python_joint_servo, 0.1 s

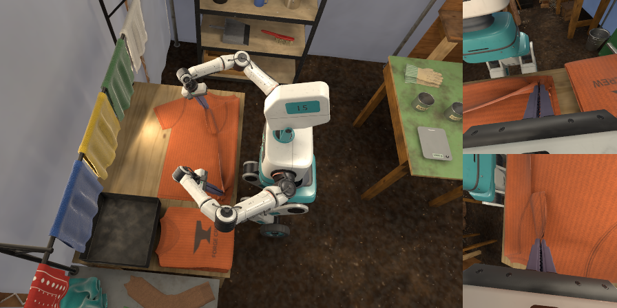R joints 112 34 -112 68 -57 109 -58, 465 -265 879, -40 0 -92, 92 1 -40, 2. L joints 110 38 -118 90 -43 106 -133, 333 221 841, -68 -1 -73, -1 100 0, 3. Torso joints 198. Base. Camera 306 747 2304, -1 -46 -89, -99 -9 6
right.servo_j([1.960, 0.596, -1.958, 1.194, -1.003, 1.901, -1.020])
right.gripper.move(0.002)
left.servo_j([1.918, 0.666, -2.054, 1.571, -0.749, 1.846, -2.323])
left.gripper.move(0.003)
torso.move(0.198)
base.move(0.000, 0.000, 0.000)

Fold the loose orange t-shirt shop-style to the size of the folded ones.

right.servo_j([1.887, 0.532, -1.967, 1.063, -1.001, 1.932, -1.084])
left.servo_j([1.875, 0.634, -2.059, 1.502, -0.733, 1.882, -2.353])
left.gripper.move(0.000)
